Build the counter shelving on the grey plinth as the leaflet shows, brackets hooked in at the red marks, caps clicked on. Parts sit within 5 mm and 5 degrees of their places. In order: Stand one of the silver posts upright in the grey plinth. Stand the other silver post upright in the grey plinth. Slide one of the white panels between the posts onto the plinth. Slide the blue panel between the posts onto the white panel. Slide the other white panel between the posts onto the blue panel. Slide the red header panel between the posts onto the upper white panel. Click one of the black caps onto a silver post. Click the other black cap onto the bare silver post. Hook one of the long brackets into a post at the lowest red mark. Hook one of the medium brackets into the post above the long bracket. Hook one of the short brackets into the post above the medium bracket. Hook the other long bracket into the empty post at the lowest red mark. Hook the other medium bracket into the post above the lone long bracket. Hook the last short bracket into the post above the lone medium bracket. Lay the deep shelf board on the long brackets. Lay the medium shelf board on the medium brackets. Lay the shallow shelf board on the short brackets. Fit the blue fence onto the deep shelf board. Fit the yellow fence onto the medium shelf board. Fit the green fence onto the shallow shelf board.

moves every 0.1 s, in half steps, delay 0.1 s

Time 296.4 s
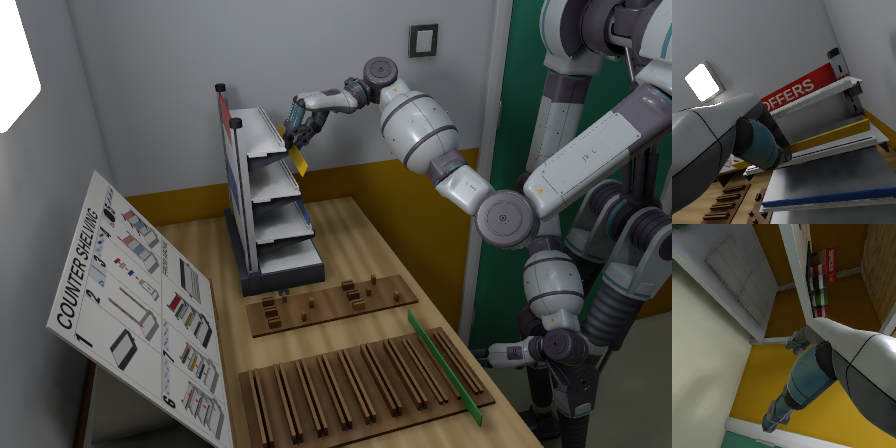C529 R607772525499573569400497502119t521486652i530630654m506630654e642665580 L472606531450584481571553546000t522450653i525432655m509444578e583629475

L486528497
L487518496
L490510496
L492508497
L492508497
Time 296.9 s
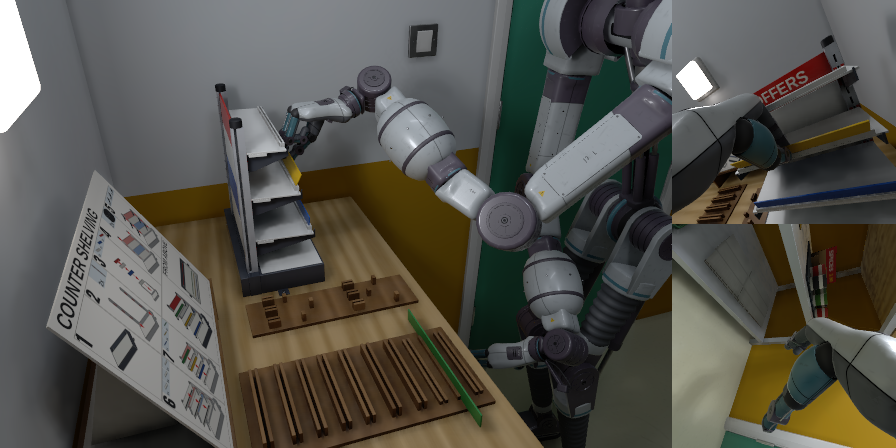C529 R607772525499573569400497502119t521486652i530630654m506630654e642665580 L468612530451585481573552544000t522450653i525432655m509444578e584630474

L489508497
L487504496
L486502497
L485502496
L487508496
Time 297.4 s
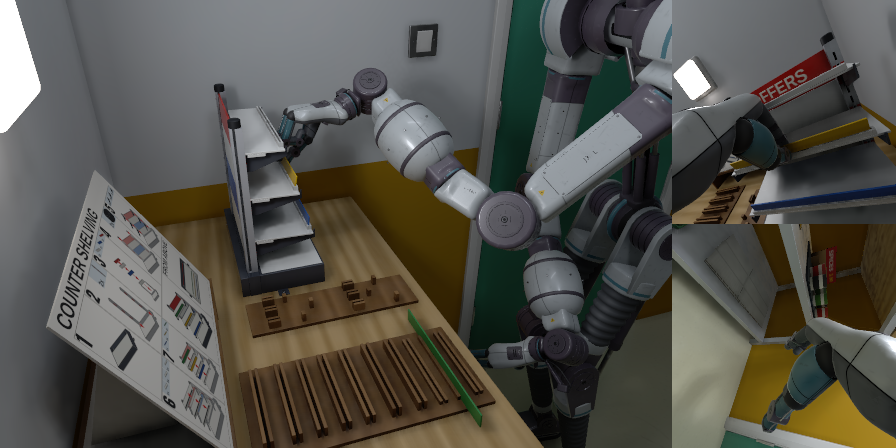C529 R607772525499573569400497502119t521486652i530630654m506630654e642665580 L466612530451585481573552544000t521450653i525432655m509444578e583629474

L490508496
L490508496
hold
hold
hold
